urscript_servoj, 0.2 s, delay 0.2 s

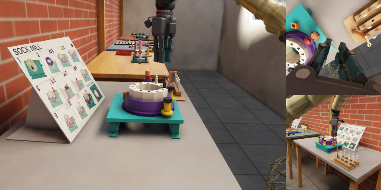R joints 138 47 49 120 -64 -73 -72, 613 -201 203, 0 1 -100, -76 -65 0, 22. Torso joints 544. Base. Camera 657 751 346, 3 -95 -30, -100 -4 3
servoj([2.4036, 0.8143, 0.8596, 2.1001, -1.1101, -1.2790, -1.2584])
rq_move(205)
set_torso([0.544])
set_base([0.000, 0.000, 0.0000])

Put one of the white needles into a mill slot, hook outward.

servoj([2.4436, 0.9318, 0.7186, 2.0912, -1.1848, -1.2729, -0.9326])
set_torso([0.545])
set_base([0.000, 0.000, -0.0002])
